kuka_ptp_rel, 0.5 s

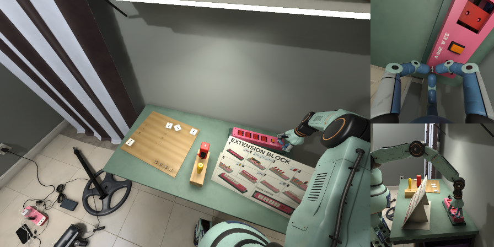R joints 22 63 65 2 47 -15, 589 -247 63, 1 0 -100, 99 -16 1, 14, tips 0 -15 132, 13 8 133, -13 7 133. Torso joints 319. Base. Camera 40 231 803, 58 17 -79, 29 -96 0

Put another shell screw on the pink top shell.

PTP_REL {A1 -0.52, A2 -2.44, A3 2.05, A4 -0.08, A5 0.38, A6 0.08}
GRIP(14.8)
SET_thumb({thumb_x 0.0, thumb_y -1.5, thumb_z 0.9})
SET_middle({middle_x -0.5, middle_y 0.4, middle_z -0.9})
